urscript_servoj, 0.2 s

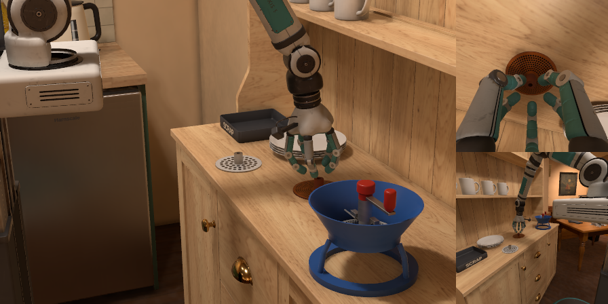R joints 0 50 100 4 21 -67, 628 11 61, 15 2 -99, 43 90 8, 42, tips 0 -29 147, 28 -9 146, 17 24 146, -17 23 146, -28 -9 147. Torso joints 860. Base. Camera 162 -1490 666, 16 93 -34, 98 -18 -3
servoj([-0.0073, 0.8743, 1.7519, 0.0640, 0.3654, -1.1731])
rq_move(187)
set_thumb([0.000, -0.029, 0.147])
set_index([0.028, -0.009, 0.146])
set_middle([0.017, 0.024, 0.146])
set_ring([-0.017, 0.023, 0.146])
set_little([-0.028, -0.009, 0.147])
set_torso([0.860])
set_base([0.000, 0.000, 0.0000])

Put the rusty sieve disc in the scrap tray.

servoj([-0.0036, 0.8731, 1.7546, 0.0665, 0.3638, -1.1788])
set_index([0.029, -0.009, 0.146])
set_middle([0.017, 0.023, 0.145])
set_base([0.000, 0.000, 0.0001])
